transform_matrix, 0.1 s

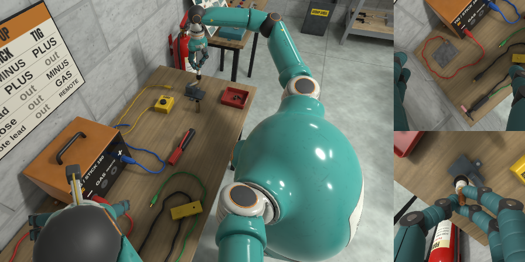R 543 -326 183, 0 0 -100, 53 85 0, 0, tips 0 -6 144, 12 12 146, -12 0 143. L 297 446 423, 60 -10 -80, -55 -77 -31, 126, tips 0 75 145, 12 -74 147, -12 -74 147. Base. Camera 31 453 840, 36 -52 -78, -84 -54 -3
right matrix: -0.846 0.534 0.000 0.543 0.534 0.846 -0.003 -0.326 -0.002 -0.003 -1.000 0.183; gripper: 0.000; thumb: 0.000 -0.006 0.144; index: 0.012 0.012 0.146; middle: -0.012 0.000 0.143
left matrix: 0.583 -0.551 0.597 0.297 -0.626 -0.773 -0.103 0.446 0.518 -0.314 -0.796 0.423; gripper: 0.126; thumb: 0.000 0.075 0.145; index: 0.012 -0.074 0.147; middle: -0.012 -0.074 0.147
base: 0.000 0.000 0.000

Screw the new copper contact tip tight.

right matrix: -0.840 0.543 -0.001 0.544 0.543 0.840 -0.003 -0.325 -0.001 -0.003 -1.000 0.183; thumb: 0.000 -0.008 0.144; index: 0.012 0.013 0.146; middle: -0.012 0.002 0.143
left matrix: 0.583 -0.551 0.597 0.298 -0.626 -0.773 -0.103 0.446 0.518 -0.313 -0.796 0.423
